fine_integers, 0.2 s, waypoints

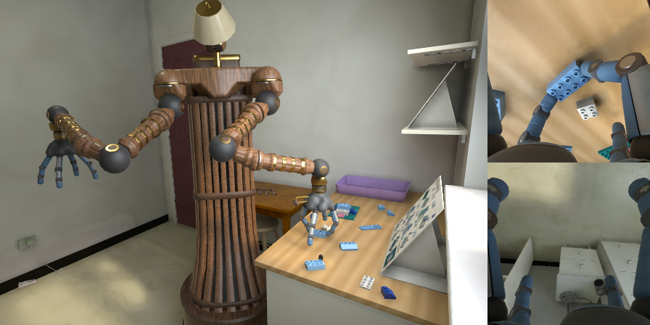R 230 -702 286, 0 0 -100, 98 17 0, 195, tips 0 -110 179, 109 0 179, 0 109 179, -109 0 179. L 405 397 25, -1 0 -100, -57 -82 0, 57, tips 0 37 178, 130 0 169, 0 -40 178, -130 0 169. Base. Camera 1487 -11 566, -98 8 -20, 9 100 -4
22983,-70152,28582,-20192,-24061,-2,19540,0,-10959,17893,10938,1,17899,3,10938,17899,-10939,3,17899,40461,39700,2511,29992,-9298,-103,5691,0,3676,17792,13039,-1,16908,-3,-3975,17777,-13042,-2,16903,0,0,0

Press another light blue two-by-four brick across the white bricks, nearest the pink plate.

22997,-70171,28565,-20191,-24062,-4,19540,0,-10956,17894,10935,1,17900,3,10936,17900,-10936,3,17900,40457,39745,2655,29991,-9297,-102,4232,0,1393,16657,12263,-1,17395,-3,-645,16140,-12266,-2,17390,7,-11,-2
